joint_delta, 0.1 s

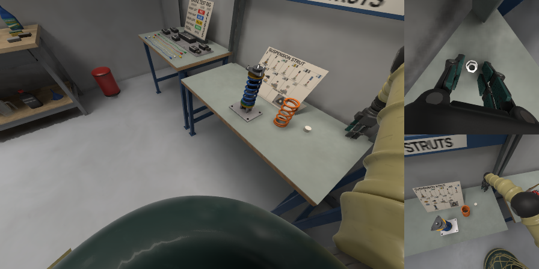R joints 114 28 -36 64 25 -51 60, 716 -829 22, -2 -5 -100, -90 44 -1, 40. Torso joints 537. Base. Camera 127 3 660, 63 4 -77, 6 -100 0

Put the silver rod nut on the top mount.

R502517507489507486499500 B500500500
